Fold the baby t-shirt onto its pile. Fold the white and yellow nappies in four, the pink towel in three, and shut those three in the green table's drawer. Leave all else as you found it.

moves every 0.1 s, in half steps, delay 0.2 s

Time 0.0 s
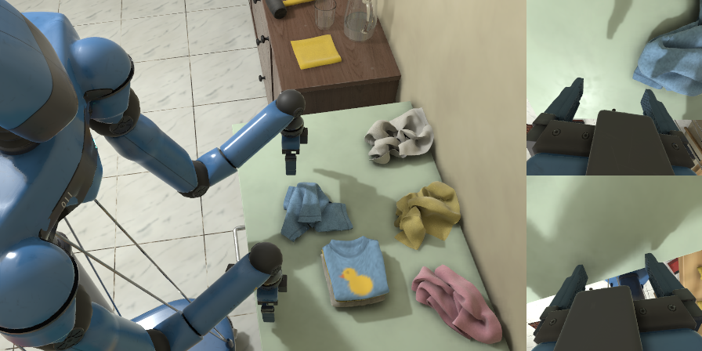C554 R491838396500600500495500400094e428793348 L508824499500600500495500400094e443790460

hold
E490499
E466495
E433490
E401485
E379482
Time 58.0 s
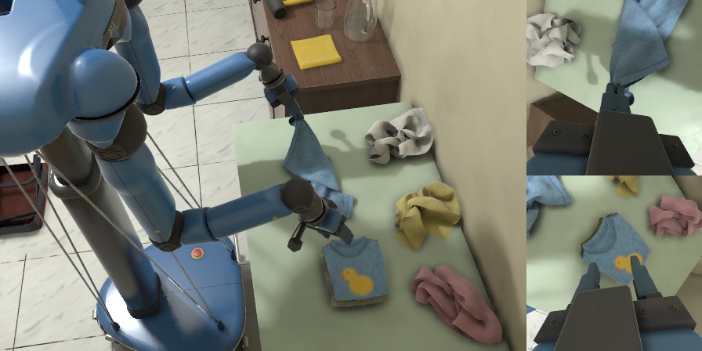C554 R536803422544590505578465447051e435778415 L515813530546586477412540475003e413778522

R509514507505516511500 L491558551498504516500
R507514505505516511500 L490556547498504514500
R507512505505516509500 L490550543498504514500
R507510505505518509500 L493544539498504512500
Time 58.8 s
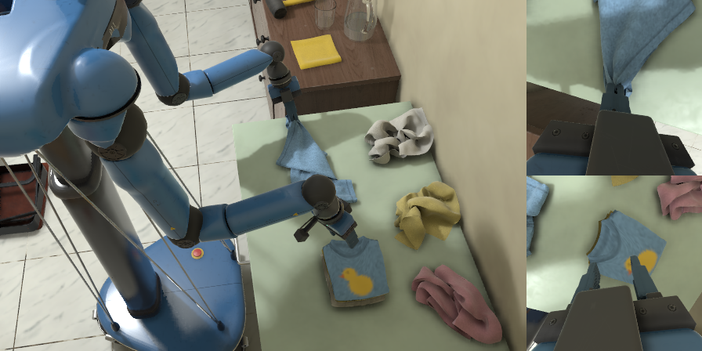C554 R539809424531595504566481427051e445776416 L512837550526592470404521480003e427777529

hold
hold
hold
R487504526498496502497
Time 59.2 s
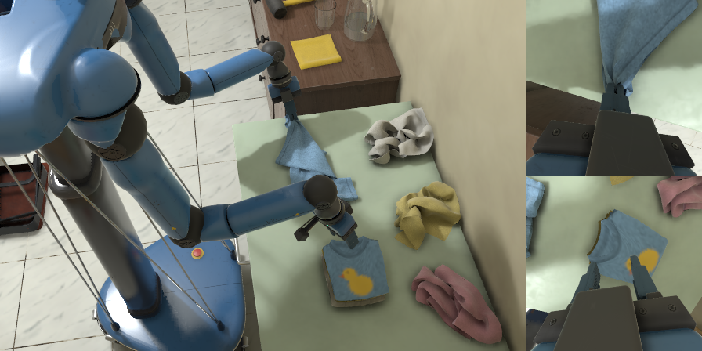C554 R539809424531595504565482426051e445776416 L511838550525592470404520480003e427777529

R473510551495490505500
R466512564495488507500
R465512568497490508500
R463512570497490508497
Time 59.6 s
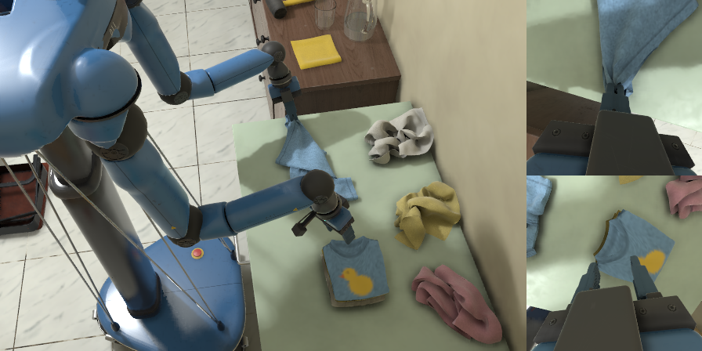C554 R537810430529596503567482428051e444776417 L512838550525592470404520480003e427777529

R462514574497488510497
R462514576497488510500
R462514578499490510500
R460516577499490510500
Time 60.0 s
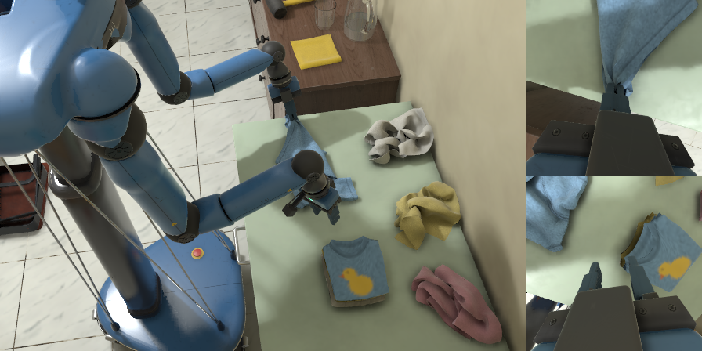C554 R529813445523597502574484435045e442777420 L511838550525592470404520480003e427777529

R460516577499488510497
R461518580499488510500
R463518580499490508500
R466518578499490508500
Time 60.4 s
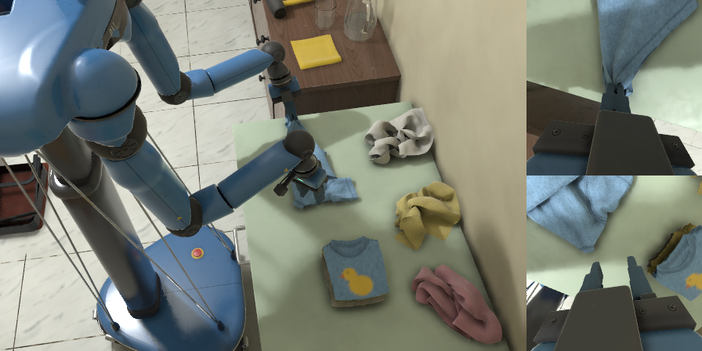C554 R519817465514599502581489442042e443776425 L511838550525592470404520480003e427777529

R466522576499488508497
R468526577499488508500
R470530579499488506500
R471536583499488506500
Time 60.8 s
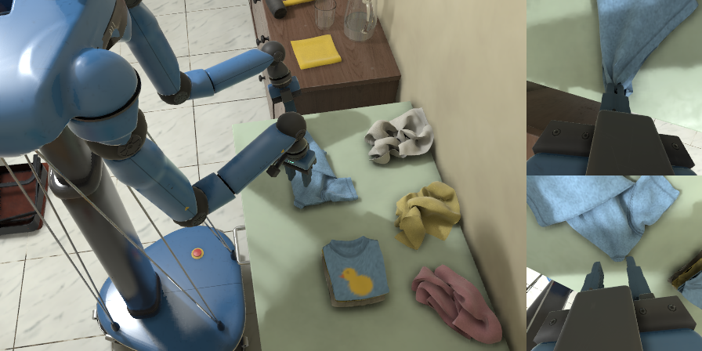C554 R511822482508600501586493449039e446774432 L511838550525592470404520480003e427777529

R471542583499490506500
R471542581499490506500
R472540577501488506497
R475536567501488506500
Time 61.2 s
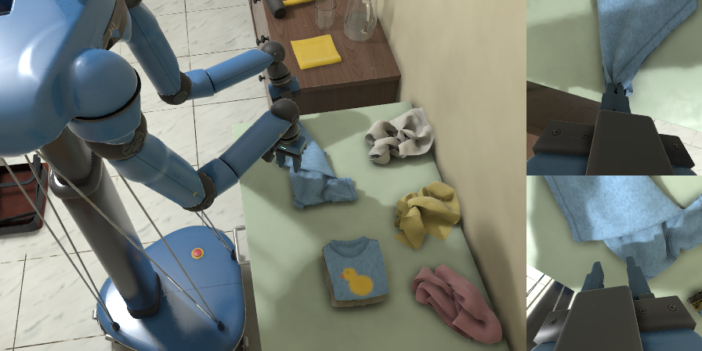C554 R506830498504600500590496456039e449772439 L511838550525592470404520480003e427777529

R481530554501490504500
R490516531502494502500
R497504510
hold
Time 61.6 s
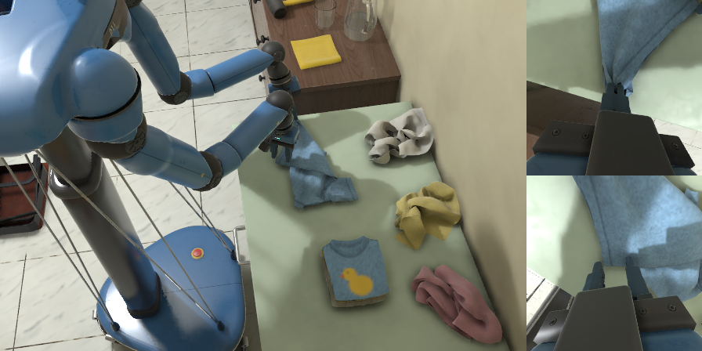C554 R500838514500600500593500464036e453766451 L511838551525592470404520480003e427777529

hold
hold
hold
R504518499500500500503
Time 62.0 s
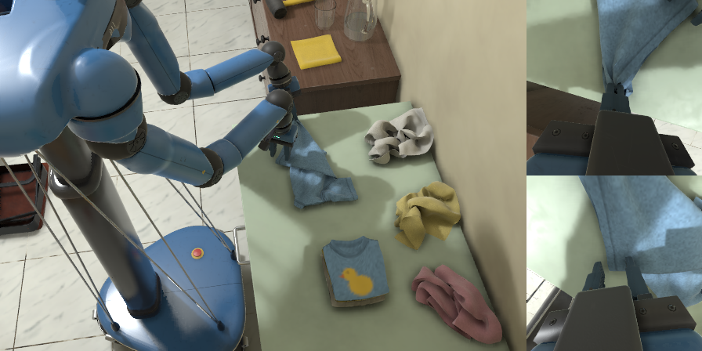C554 R500838514500600500593500464036e453766451 L511838550525592470404520480003e427777529

R506532497
R506526499
R504512501
hold
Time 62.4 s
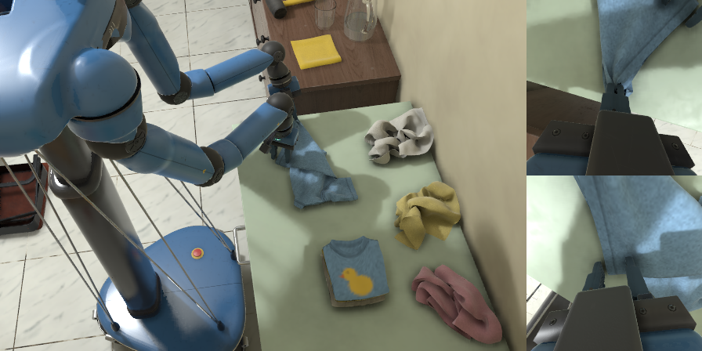C554 R501842514500600500593500465036e454766451 L511838551525592470404520480003e427777529

R498504498
R498506498
R498506498498500500497
hold
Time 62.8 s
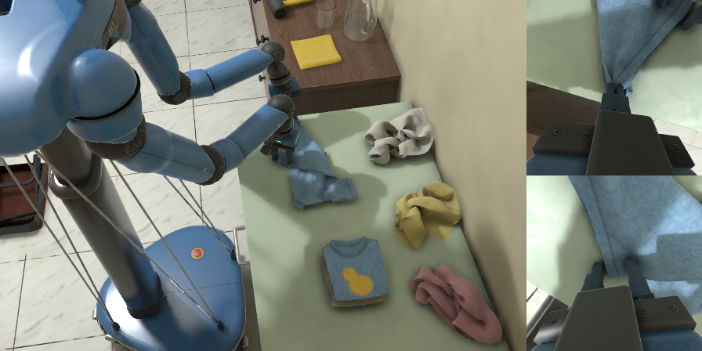C554 R501843514500600500593500465039e455765452 L511838550525592470404520480003e427777529

hold
hold
R498504498500500502492
hold
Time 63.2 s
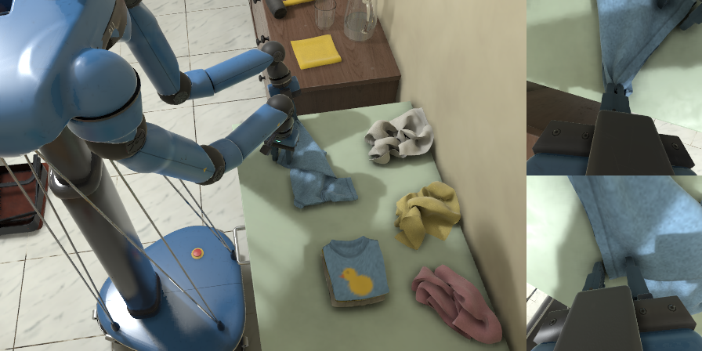C554 R501843514501600500593499464036e455765452 L511838550525592470404520480003e427777529

R498504498500498502497
hold
R496504499500500502490
R496504499500500502490
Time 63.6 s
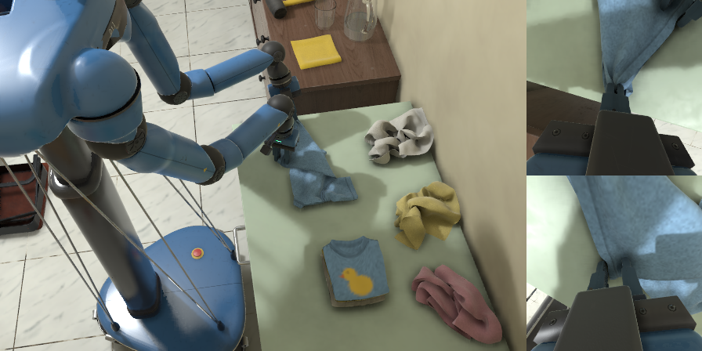C554 R502843514501600500594499465025e455765452 L511838550525592470404520480003e427777529

hold
hold
R498504498500500502492
hold
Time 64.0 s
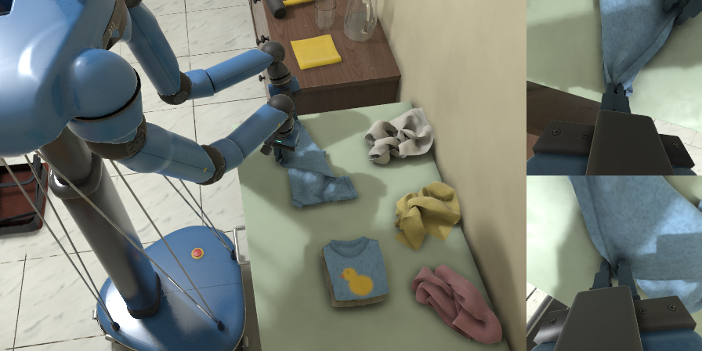C554 R501843514501600500594499465015e455765452 L511838550525592470404520480003e427777529

R496506498500500502503
hold
R496504498500500500495
hold
hold
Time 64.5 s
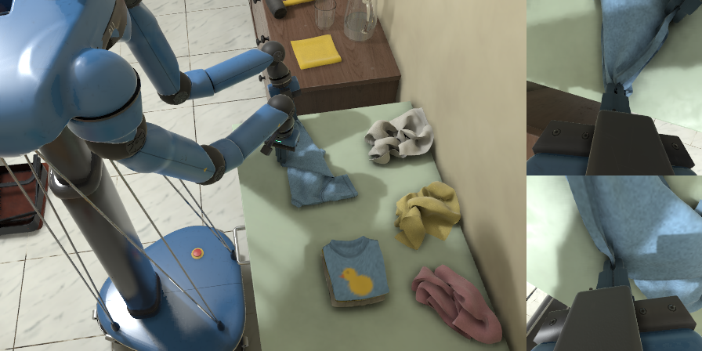C554 R502843514500600500594500465005e455765452 L511838550525592470404520480003e427777529

hold
hold
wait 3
R507478491501494492500 L501482492504500501500
R514450482500490484500 L502464482510500499500
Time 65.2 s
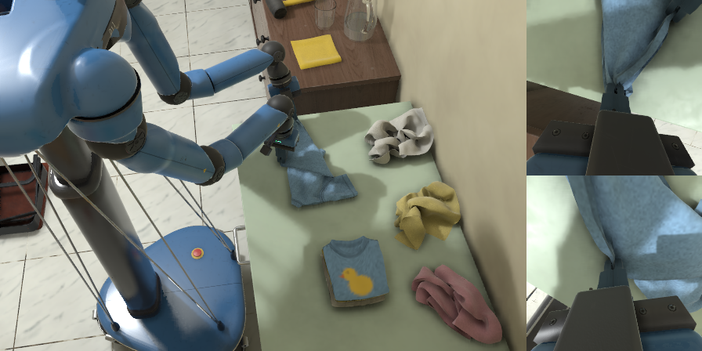C554 R501843514501600500594499465003e454766452 L511838550525592470404520480003e427777529

R519432478501488478500 L503454476512500498500
R521430477501486476500 L503450474513498496500
R523434475501486476500 L506450472511498495500
R526438473499486478500 L510450473509498493500
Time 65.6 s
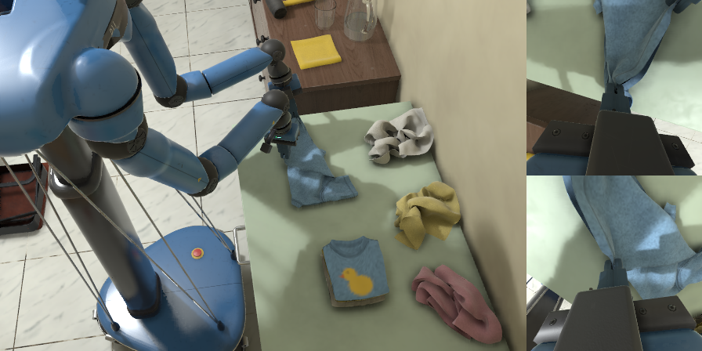C554 R505831510515599502595486474003e449770444 L512829546527594478405523481003e423777526

R528442469497486477500 L512450473509498489500
R530444468497486477500 L514450470512498485500
R531444466497486479500 L516446468512498483500
R533444466499486480500 L518444468510496483500
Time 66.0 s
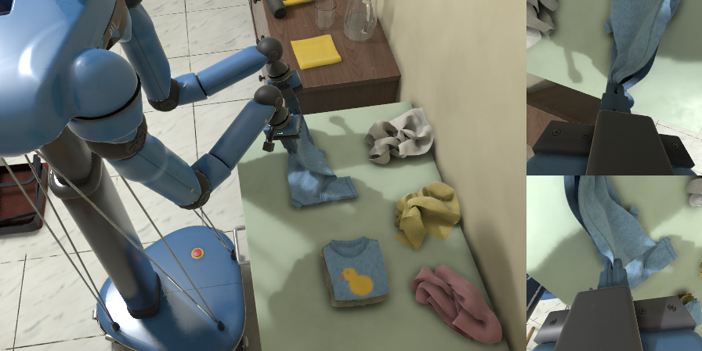C554 R510819504530595504594472483003e445773440 L514819541534593485407531481003e420778524

R532444468499488478500 L518444470510496483500
R532442470497490477500 L518444472510498483500
R530442472497490479500 L519442474510500483500
R530440474496490481500 L519440474512500483500
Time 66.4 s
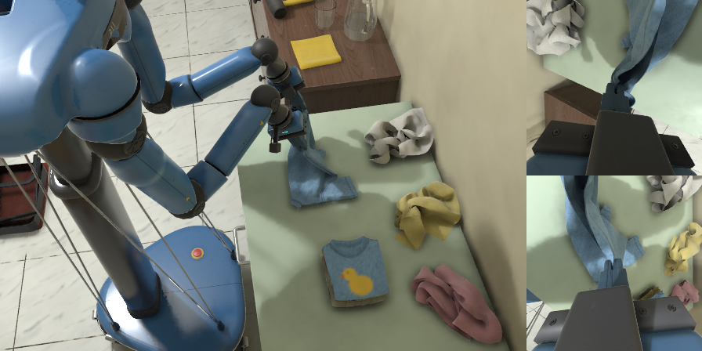C554 R517807497544590506590457492003e443775434 L518807534545589494412544482003e417778523

R529440476494492481500 L519440474512498483500
R529438476496492481500 L521438475512498483500
R529436476496492481500 L521436475510500483500
R529438478496492481500 L521438477510500485500
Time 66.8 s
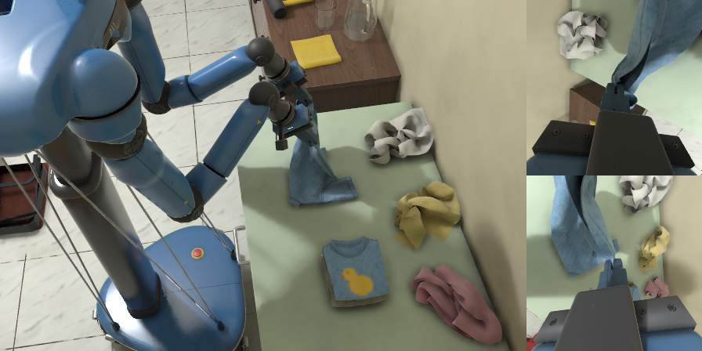C554 R525791490557582508582443501003e442775432 L523792527557582504419557486003e417778522

R529438480496494481500 L521438480508500485500
R526438483498496484500 L520436482506500485500
R526436485500498484500 L520436484504500484500
R524434487500498484500 L522436487502500484500
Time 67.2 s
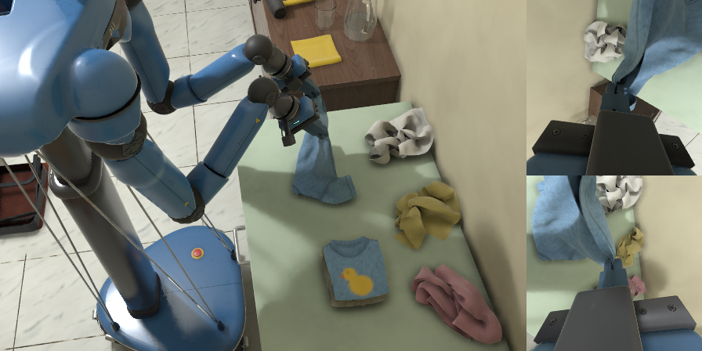C554 R530779486566575509575434506003e443775431 L527779523565575508425566490003e420778522

R524434489500498486500 L522434489502500484500
R523434491500498486500 L519432490502500484500
R523436491500500486500 L519436490502500486500
R521438491500500486500 L519440492502500486500
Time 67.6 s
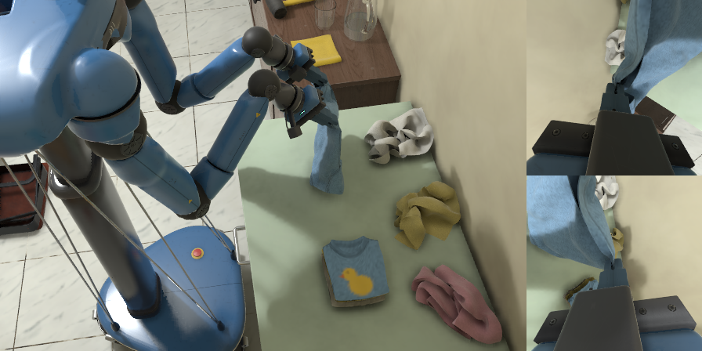C554 R536765484573567510567426507003e446774433 L531765520574567510434574491003e426777521

R519446492500498488500 L517446494502500488500
R515454496499498490500 L513456494501500490500
R508474497 L507474495
R502492498 L502490498
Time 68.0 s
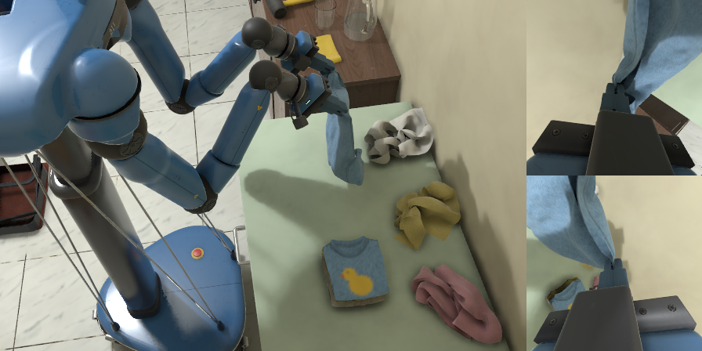C554 R540752482579560511560420508003e450772436 L535752519579560510441580492003e434776519

R498498500500500498500
hold
R500500500
hold
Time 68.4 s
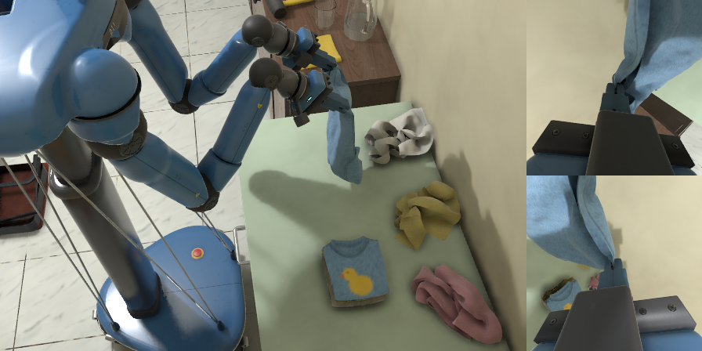C554 R541750481580559511558419508003e451772437 L536750518580559510442581492003e436775519

hold
hold
hold
hold
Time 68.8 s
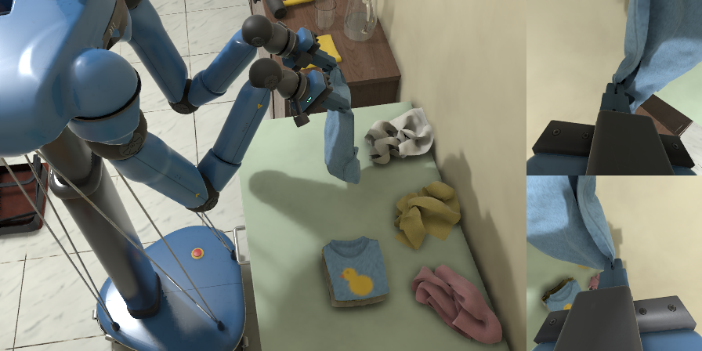C554 R541750481580559511558419508003e451772437 L536750518580559510442581492003e436775519

hold
hold
hold
hold
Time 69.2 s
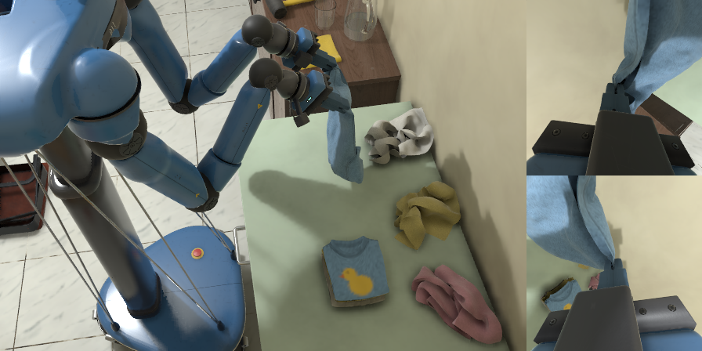C554 R541750481580559511558419508003e451772437 L536750518580559510442581492003e436775519

hold
hold
hold
hold
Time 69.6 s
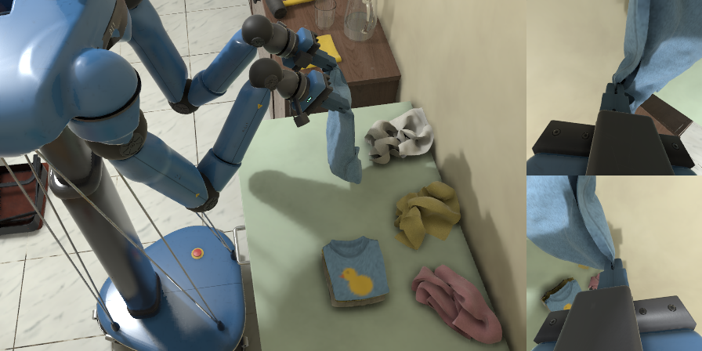C554 R541750481580559511558419508003e451772437 L536750518580559510442581492003e436775519

hold
hold
hold
hold
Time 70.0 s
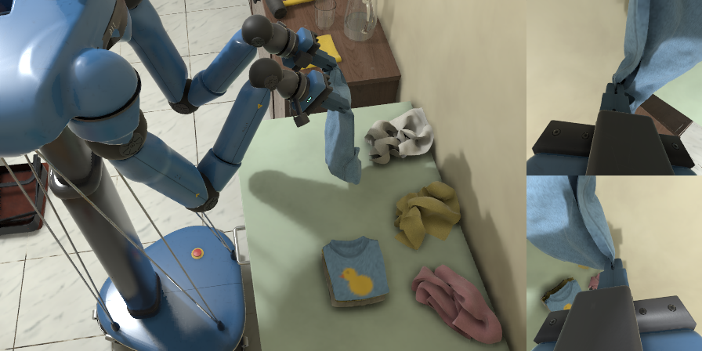C554 R541750481580559511558419508003e451772437 L536750518580559510442581492003e436775519

hold
hold
hold
hold
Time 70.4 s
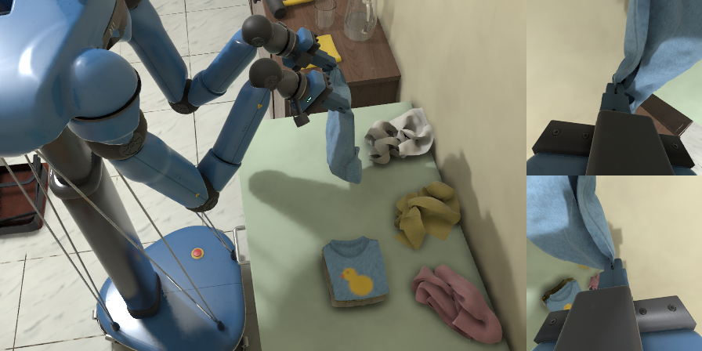C554 R541750481580559511558419508003e451772437 L536750518580559510442581492003e436775519

hold
R502502498 L502502500
R517512492499500504500 L517512494499500504500
R534524484499500508500 L534524488499500508500
R539532483499500508500 L538532487499500508500
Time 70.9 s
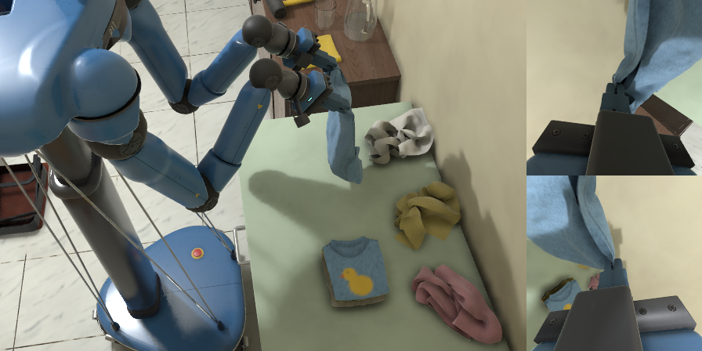C554 R541751481580559510558419508003e451772437 L537751518580559510441581492003e436775519

R530538484499500508500 L530538488499500508500
R506542489499500510500 L503542492499500508500
R476546495499500510500 L476546495499500508500
R454552496499500508500 L454552494499500508500
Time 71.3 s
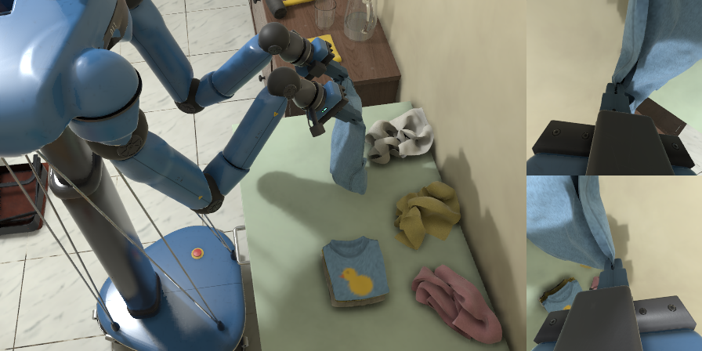C554 R548760477575565510565424508003e454772435 L543760515575565510435576491003e439774518

R442554495499500508500 L442554493499500508500
R439556492499500508500 L439556492499502510500
R441560490499500510500 L440560492499500510500
R445562491499500510500 L446560493499500510500
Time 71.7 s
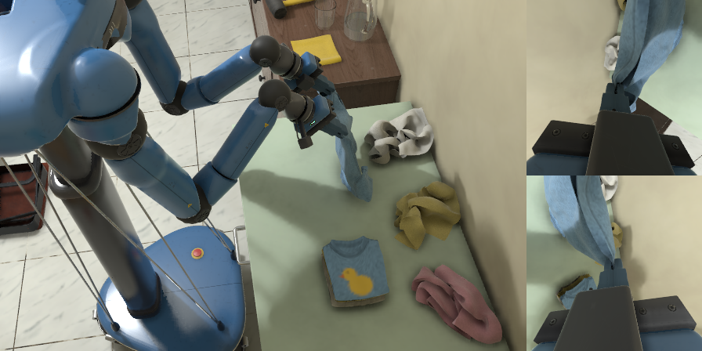C554 R539770477571569509569428509003e447774431 L534770514572569509431572491003e430777519

R448558493499500510500 L448558493499500510500
R448558493499500510500 L446558493499500510500
R446558493499500510500 L446560493499500510500
R444558493499498510500 L446560493498500512500
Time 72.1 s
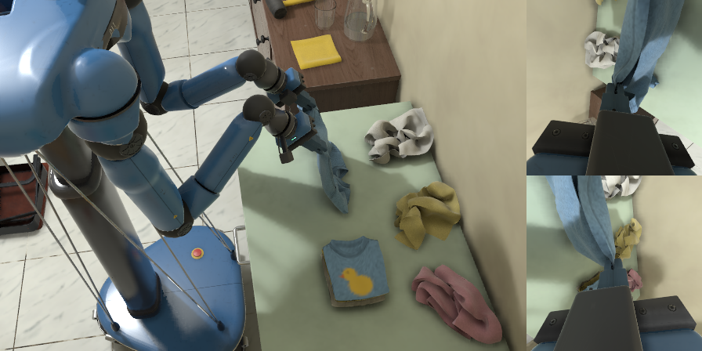C554 R525785475566575508574434509003e434778422 L520785513565575509426566490003e412778522

R444560493498498512500 L444560493498500512500
R447560491498500512500 L445558491499500510500
R446558493499500510500 L447558491499502510500
R444558493499500510500 L446558493498502512500
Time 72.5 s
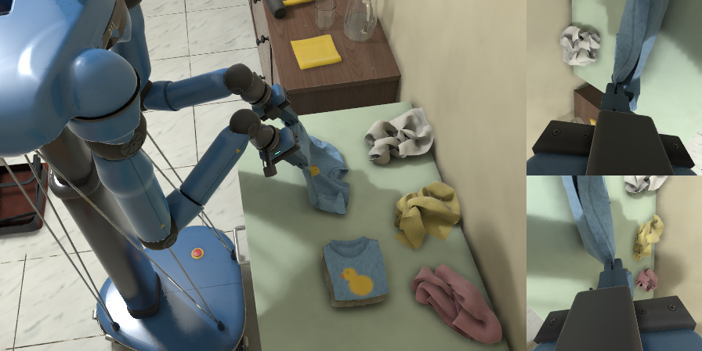C554 R514797473560579508579439510003e428778416 L509797511560580508421561489003e403777524

R444558493498500512500 L444556495498500512500
R444558493498500512500 L442556493499500510500
R443556491499500510500 L442558493499500510500
R441558490499500510500 L440560492498500512500
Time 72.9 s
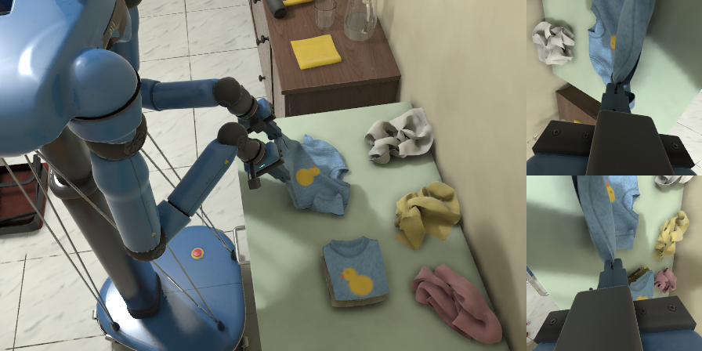C554 R502810472554584507583445511003e421778408 L497810510554584507417554489003e392775528

R440558492498500512500 L440558492496500512500
R442556493498500512500 L443556491497500510500
R442554493498500512500 L443554491499500510500
R446550493498500512500 L444548493498500512500
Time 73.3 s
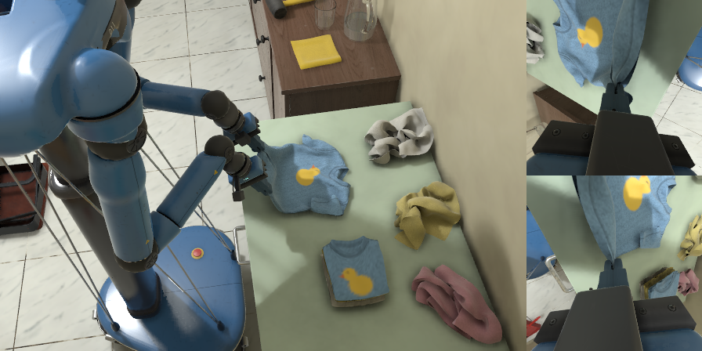C554 R488824470547588506588453511003e417776400 L483824508546588506412547488003e382771535

R448544493498498512500 L448544493498500512500
R452538494499498510500 L452538494499500510500
R454534494499500510500 L454534494499500510500
R460528495501500510500 L460528495499500510500
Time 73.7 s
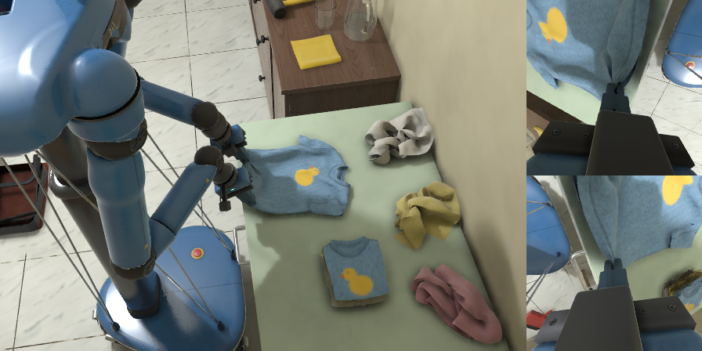C554 R478833468540591505590459512003e416775396 L473833506540592506409540488003e379770539

R466522496499500510500 L466522496499500510500
R480512497499500506500 L480512497
R494504499 L494504499
hold
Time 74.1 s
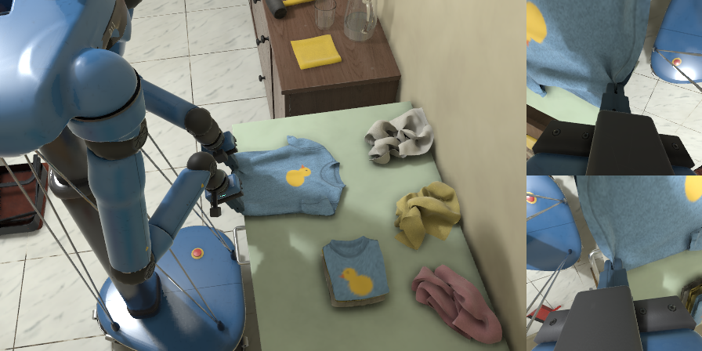C554 R470839467535594504593465512003e417775393 L465839505534594505407534488003e378768544

hold
hold
hold
R500500500500500500510 L500500500500500500512
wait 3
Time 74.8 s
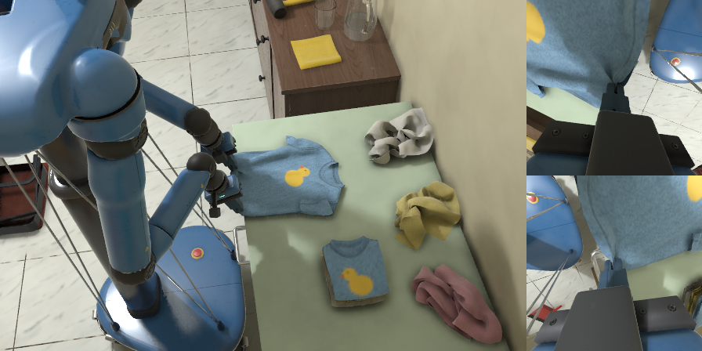C554 R470839467534594504593465512003e417775392 L464839505534594505407534488006e378768544

hold
hold
R500498500500500500516 L500498498500500500517
hold
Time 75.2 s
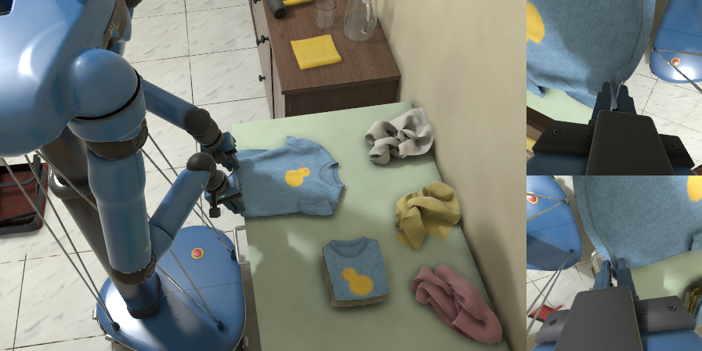C554 R469839467534594504593466512013e417775392 L464839505534594505407534488015e378768544

hold
hold
R500500500500500500511 L500500500500500500508
hold
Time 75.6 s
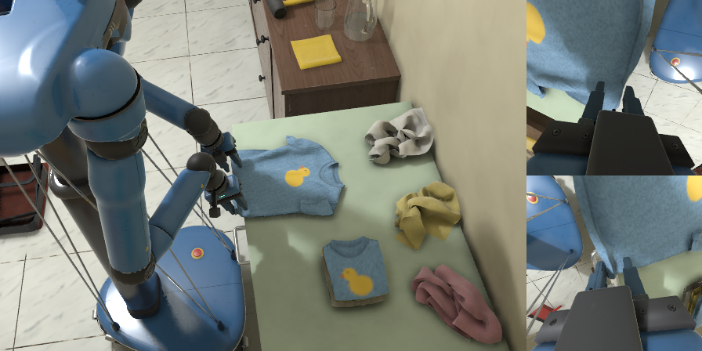C554 R469839467534594504593466512029e417775392 L464839505534594505407534488032e378768544

R500498500
L500498500
R500492500500498500507 L500492500498498500500
R496478499498492500500 L498478502496492499500
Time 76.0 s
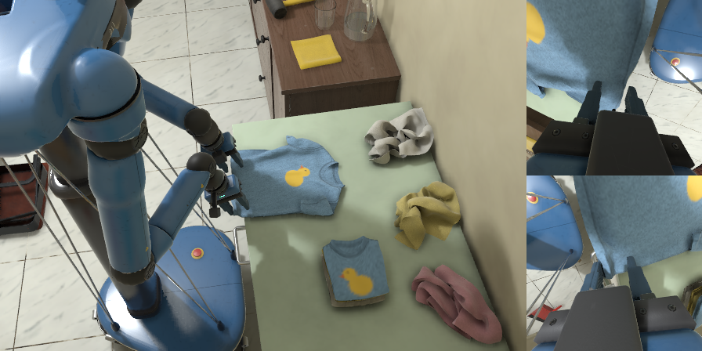C554 R470839467534594504593466512040e417775392 L464839505534594505407534488040e378768544

R494464499494484499503 L494464501494484499500
R494456499490478499500 L492456499492478499500
R498456502490474499500 L494456499492476499500
R503466506490474501500 L500468502492474499500
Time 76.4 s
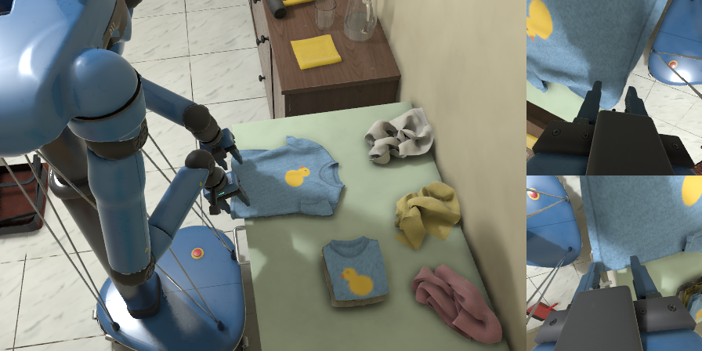C554 R469833467534594504591466521050e417774391 L464833505534594504408534478040e377767545

R511476511490474501500 L502478502490474501500
R522478521490474503500 L503482504490472503500
R528480530489474505500 L503482504489472505500
R536482537489472505500 L505482507489472505500
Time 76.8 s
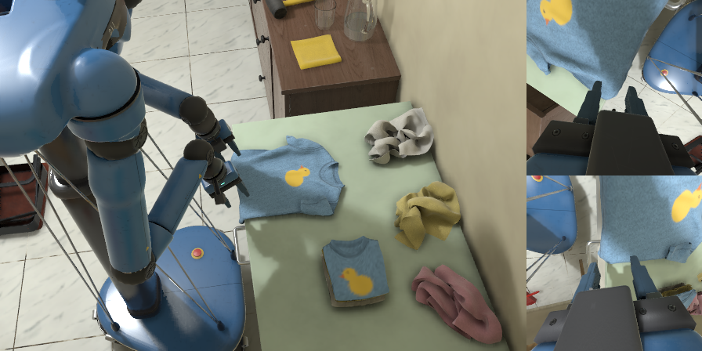C554 R470826469533594504585468542050e418776395 L463826506533594504415532458040e376767544

R543482544491470505500 L505486511491470507500
R548482551491470507500 L507486511491470507500
R551484555489468509500 L507486511491470507500
R555484559489468509500 L507488511491468509500
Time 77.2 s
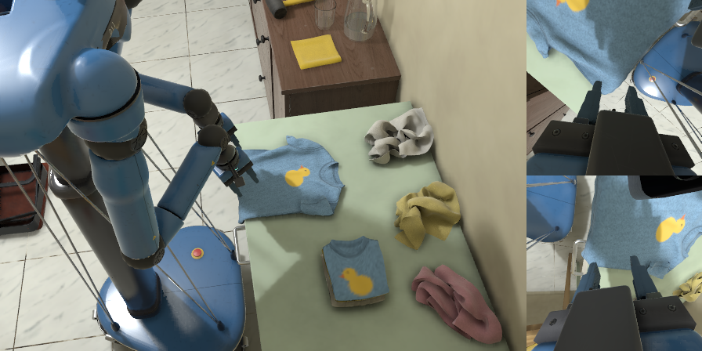C554 R479822478528596504575475562050e424778409 L464823507528596504425524438040e376768539

R560484564491468509500 L508490513491466509500
R562486566493466509500 L508490513491466509500
R564486567493466509500 L506490515493466511500
R564486567493466509500 L508490515493466511500
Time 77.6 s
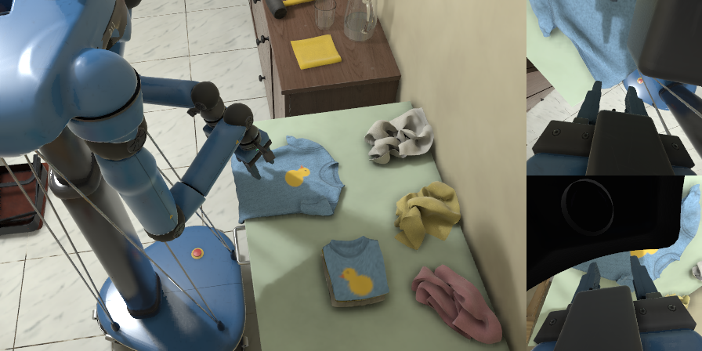C554 R489819489521598502561485578050e433778423 L466821510522598503439516422040e378770534

R562486566495466509500 L508490513493466511500
R562488566495466509500 L506490513494466511500
R560488564495466509500 L506492513497466510500
R557488562497464510500 L506492513497464510500
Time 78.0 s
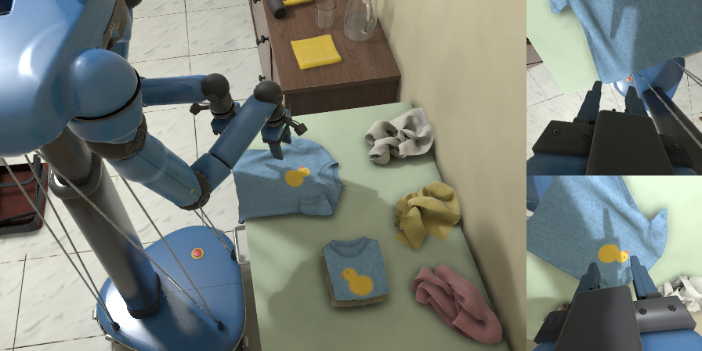C554 R504816504513599502539493592050e447772441 L467818513513599501461506408040e382772529

R555490558497464510500 L506492513495464509500
R550490553499466508500 L505492511497466510500
R544490548499466506500 L505494509499466508500
R539490541499466506500 L505494509499466506500
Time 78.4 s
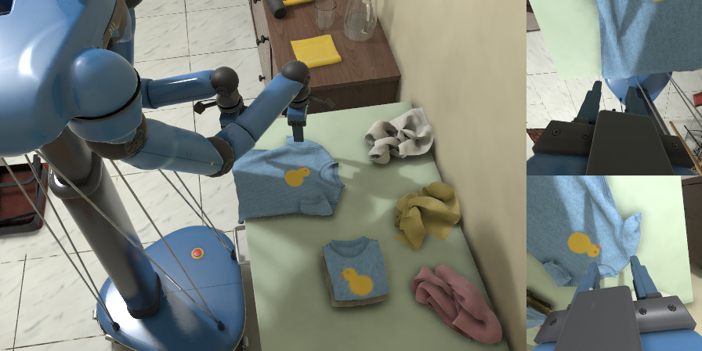C554 R518814519504600500510500600050e465756460 L469816516505600500490501400040e389775524

R528490530499472504500 L503494506499472504500
R512494514 L500496502500486502500
hold
hold
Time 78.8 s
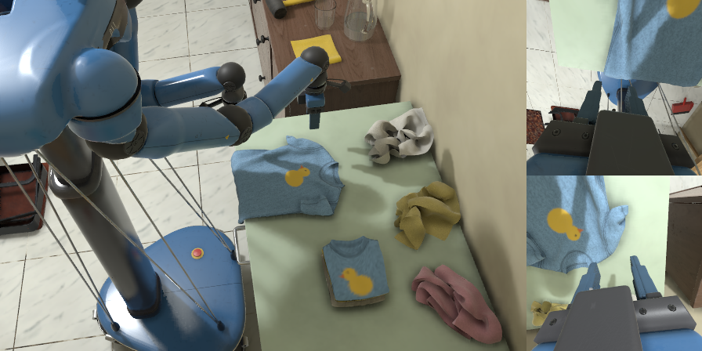C554 R525812527500600500488500599050e473746467 L470815518500600500511500401040e392776524

R500500500500500500500
R500500500
hold
hold
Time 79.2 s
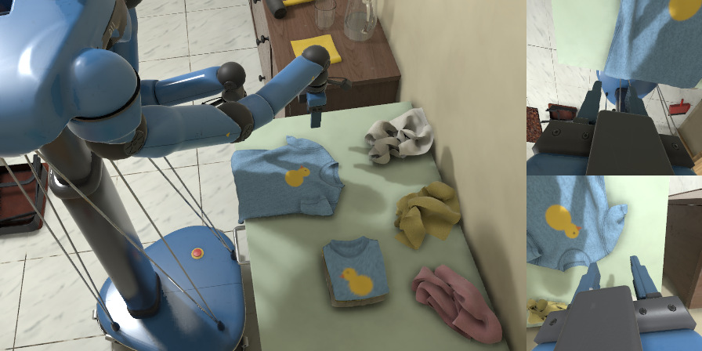C554 R525812527500600500487500599050e473745468 L470815517500600500513500401040e392776524

R500502500 L500502500
R500512500e500512500 L500512500e502514498
R500528500e500530500 L500528500e502530498
R500542500e500542500 L500540500e502540500
